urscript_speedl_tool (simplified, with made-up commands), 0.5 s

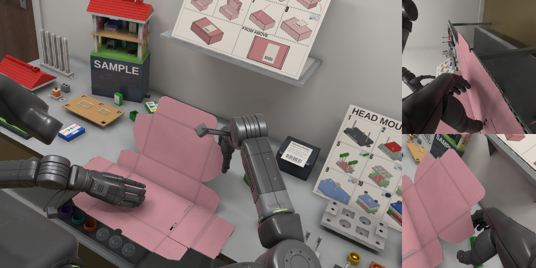R 145 634 792, 0 99 10, -4 -10 99, 61, tips 15 9 124, 21 87 125, 4 84 126, -12 85 122, -28 87 109. L -113 775 765, 41 60 69, -87 3 49, 74, tips 15 -2 125, 22 -91 125, 4 -91 126, -12 -92 122, -28 -93 108. Base. Camera 793, 7 58 81, 99 -13 0

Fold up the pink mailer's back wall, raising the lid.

right: speedl(in_tool([0.116, -0.201, -0.013, -0.07, 0.05, -0.47]), a=5)
right: rq_move(101)
right: set_thumb([0.000, 0.000, 0.000])
right: set_index([0.001, -0.005, 0.000])
right: set_middle([0.000, 0.000, 0.000])
right: set_ring([0.000, 0.000, 0.000])
right: set_little([0.000, 0.000, 0.000])
left: speedl(in_tool([0.000, 0.000, 0.000, 0.00, 0.00, 0.00]), a=5)
left: rq_move(57)
left: set_thumb([0.000, 0.000, 0.000])
left: set_index([0.000, 0.000, 0.000])
left: set_middle([0.000, 0.000, 0.000])
left: set_ring([0.000, 0.000, 0.000])
left: set_little([0.000, 0.000, 0.000])
set_base([0.000, 0.000, 0.000])
